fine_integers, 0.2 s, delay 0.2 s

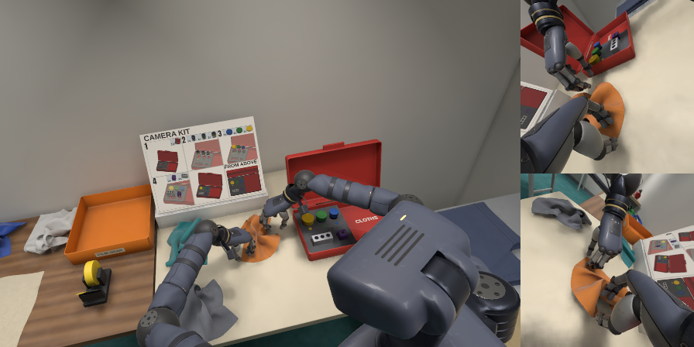R 648 -51 63, 0 0 -100, 36 93 0, 28, tips 15 25 124, 24 68 126, 6 69 125, -10 40 67, -21 39 60. L 616 86 20, 0 0 -100, -27 96 0, 23, tips 15 -28 124, 24 -66 125, 7 -66 126, -10 -40 66, -22 -39 59. Base. Camera -77 249 977, 72 -26 -64, -39 -92 -7
64800,-5144,6307,5742,30851,-31,2820,1523,2517,12447,2414,6821,12587,630,6854,12537,-967,3995,6655,-2129,3893,6003,61596,8633,2041,4324,-31114,-8,2324,1512,-2769,12419,2370,-6592,12550,659,-6593,12553,-1009,-4002,6583,-2150,-3925,5918,0,0,0

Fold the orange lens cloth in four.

64796,-5133,6307,5740,30851,-31,2806,1533,2509,12457,2416,6814,12589,626,6923,12535,-968,3995,6663,-2091,3901,6027,61638,8606,1654,4321,-31116,-5,2337,1499,-2767,12414,2357,-6631,12553,660,-6585,12555,-1003,-4010,6565,-2122,-3929,5923,-6,0,2
